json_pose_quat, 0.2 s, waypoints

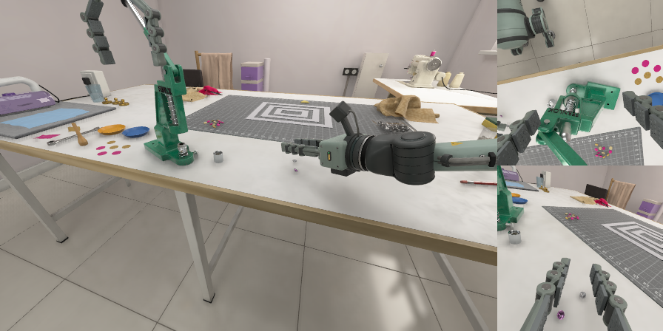R 603 51 58, 62 72 -31, 76 -65 0, 34. L 480 373 241, 0 0 -100, 0 100 0, 116. Camera 153 28 270, 80 26 -53, 31 -95 0
{"right": {"position": [0.603, 0.051, 0.058], "rotation": [0.246, -0.735, -0.339, -0.533], "gripper": 0.034}, "left": {"position": [0.480, 0.373, 0.241], "rotation": [0.000, 0.000, 1.000, -0.001], "gripper": 0.116}}

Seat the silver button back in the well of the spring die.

{"right": {"position": [0.607, 0.036, 0.046], "rotation": [0.239, -0.739, -0.330, -0.536]}, "left": {"position": [0.480, 0.374, 0.241], "rotation": [0.000, -0.001, 1.000, 0.000]}}
